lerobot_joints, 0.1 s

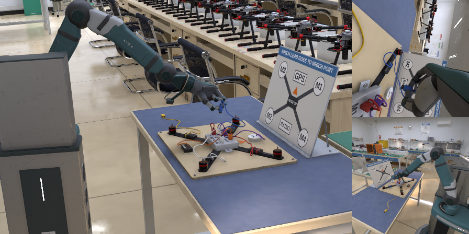R joints 92 22 113 -17 -64, 11 -630 116, -56 -56 -61, 69 -73 3, 3, tips 19 33 107, 19 57 108, 6 45 63. Torso joints 529. Base. Camera -1912 -378 705, 95 -4 -30, -6 -100 -6
{"j1.pos": 92.3, "j2.pos": 21.8, "j3.pos": 113.0, "j4.pos": -17.0, "j5.pos": -63.7, "grip.pos": 3, "thumb_x.pos": 18.8, "thumb_y.pos": 33.3, "thumb_z.pos": 106.6, "index_x.pos": 18.9, "index_y.pos": 57.4, "index_z.pos": 108.5, "middle_x.pos": 6.3, "middle_y.pos": 45.0, "middle_z.pos": 62.7, "t1.pos": 529.5, "forward.pos": 0.0, "left.pos": 0.0, "turn_left.pos": 0.0}

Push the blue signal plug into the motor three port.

{"j1.pos": 92.4, "j2.pos": 21.8, "j3.pos": 112.9, "j4.pos": -16.9, "j5.pos": -63.7, "grip.pos": 0, "thumb_x.pos": 19.3, "thumb_y.pos": 41.4, "thumb_z.pos": 102.7, "index_x.pos": 20.4, "index_y.pos": 48.3, "index_z.pos": 102.7, "middle_x.pos": 6.3, "middle_y.pos": 45.0, "middle_z.pos": 62.8, "t1.pos": 529.5, "forward.pos": 57.2, "left.pos": -3.0, "turn_left.pos": -6.5}
